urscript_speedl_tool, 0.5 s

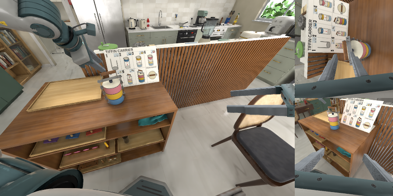R 326 265 264, -69 54 48, 64 16 75, 128. L -236 223 471, 8 77 63, 39 56 -73, 42. Base. Camera 518, 0 69 72, 100 0 0

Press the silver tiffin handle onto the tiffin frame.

speedl(in_tool([0.000, 0.000, 0.000, 0.00, 0.00, 0.00]), a=5) # right
rq_move(0) # right
speedl(in_tool([0.003, -0.003, -0.017, 0.00, 0.00, 0.00]), a=5) # left
rq_move(172) # left
set_base([0.000, 0.000, 0.000])
